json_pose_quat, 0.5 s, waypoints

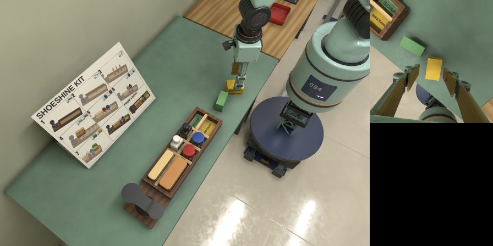R 361 -326 925, 0 1 -100, -82 -57 0, 72. Camera 1081 -119 1814, -40 -27 -88, -55 83 0
{"arm": {"position": [0.361, -0.326, 0.925], "rotation": [0.002, -0.887, 0.462, 0.003], "gripper": 0.072}}

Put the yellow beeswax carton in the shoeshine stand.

{"arm": {"position": [0.351, -0.326, 0.925], "rotation": [0.002, -0.886, 0.463, 0.001]}}
